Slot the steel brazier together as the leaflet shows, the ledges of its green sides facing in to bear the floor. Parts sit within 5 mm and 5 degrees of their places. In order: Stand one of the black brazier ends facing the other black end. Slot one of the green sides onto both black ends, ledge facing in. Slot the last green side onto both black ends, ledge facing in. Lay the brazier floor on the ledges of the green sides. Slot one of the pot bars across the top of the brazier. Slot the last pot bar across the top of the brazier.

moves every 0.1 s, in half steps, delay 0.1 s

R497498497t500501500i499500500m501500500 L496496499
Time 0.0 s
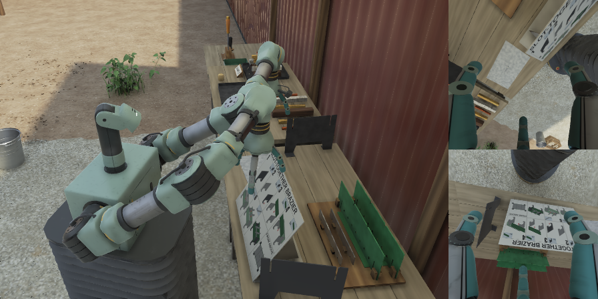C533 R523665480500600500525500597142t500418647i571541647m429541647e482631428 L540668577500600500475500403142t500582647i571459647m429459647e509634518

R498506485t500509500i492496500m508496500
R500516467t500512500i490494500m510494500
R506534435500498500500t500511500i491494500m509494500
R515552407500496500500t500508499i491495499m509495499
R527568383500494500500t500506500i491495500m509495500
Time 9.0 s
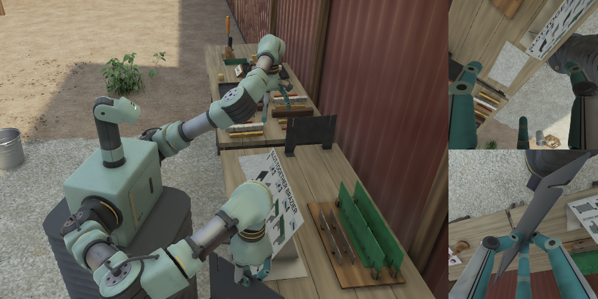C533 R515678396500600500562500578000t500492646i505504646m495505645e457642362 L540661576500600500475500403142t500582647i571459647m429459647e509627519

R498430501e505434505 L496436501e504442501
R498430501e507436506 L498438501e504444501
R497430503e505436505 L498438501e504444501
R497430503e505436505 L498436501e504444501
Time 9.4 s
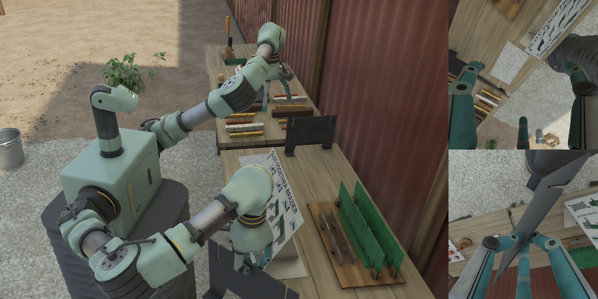C533 R515668396500600500562500578000t500492646i505504646m495505645e457632363 L540651576500600500475500403142t500582647i571459647m429459647e508617519

R497428503e505436505 L495436503e504442501
R495430503e505436505 L495436503e504442501
R495430503e505436505 L495438503e504444501
R496432501e505436505 L497438503e504446501
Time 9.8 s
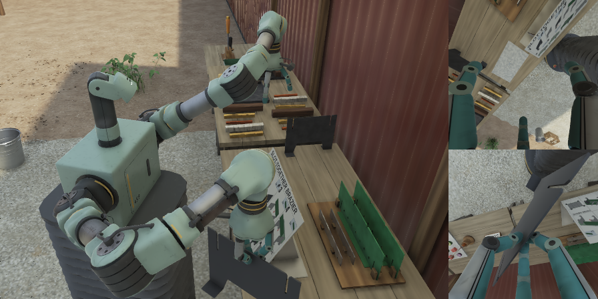C533 R515659396500600500562500578000t500492646i505504646m495505645e457623363 L540642576500600500475500403142t500582647i571459647m429459647e508608519

R498432501e505438505 L498438501e504446501
R498432501e507438506 L498440501e504446501
R497432503e507438506 L498440501e504446501
R497438503e507442504 L497446503e506450499
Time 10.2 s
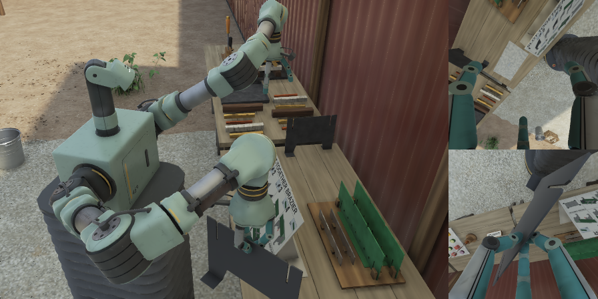C533 R515650396500600500562500578000t500492646i505504646m495505645e456614363 L540633576500600500475500403142t500582647i571459647m429459647e508599519

R495448503e506450501 L495454503e509458496
R495464503 Le509474496
hold
L498494501
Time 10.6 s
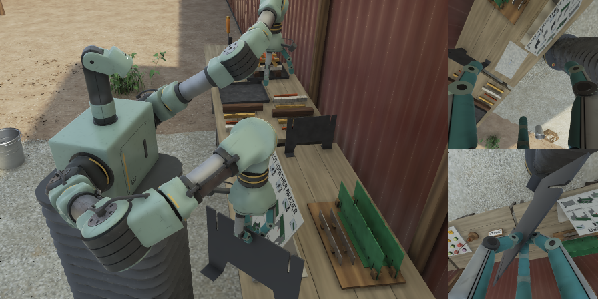C533 R515643396500600500562500578000t500492646i505504646m495505645e457607362 L540626576500600500475500403142t500582647i571459647m429459647e509592519

hold
hold
hold
hold
